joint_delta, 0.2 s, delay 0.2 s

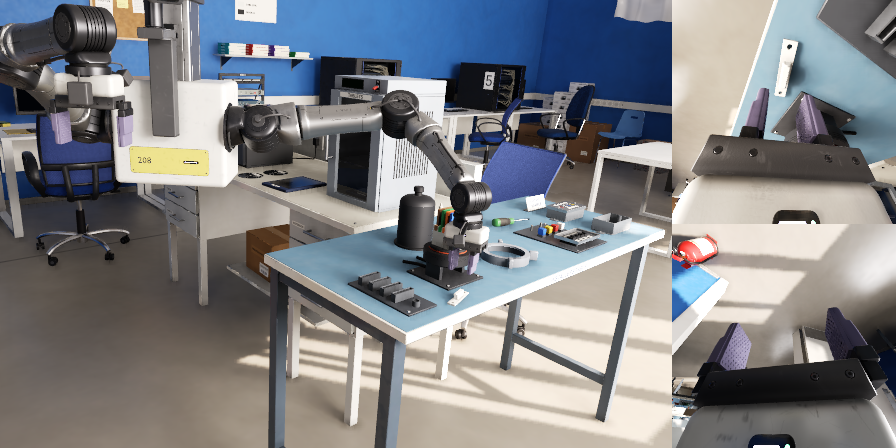R joints 117 1 -100 55 -63 98 -126, 590 32 418, 0 0 -100, 0 100 0, 94. L joints 32 103 -68 79 111 -58 119, 256 765 90, 0 0 -100, -54 -84 0, 36. Torso joints 370. Base. Camera 1516 450 575, -95 0 -30, -2 100 5

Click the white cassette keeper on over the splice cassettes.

L491472484482497526498500 B500500500
